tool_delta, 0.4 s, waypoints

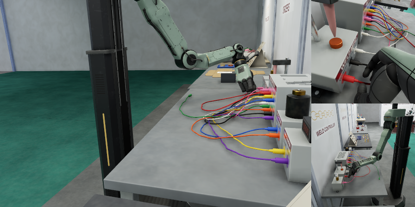R 527 322 1373, 44 90 -6, -42 15 -90, 9, tips 22 36 128, 24 75 129, 8 52 89, -13 48 79. Base. Camera 364, -1 25 97, 100 5 0

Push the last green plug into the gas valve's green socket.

R440514464509497473500t500500501i500502501m499500500r500500501 B500500500
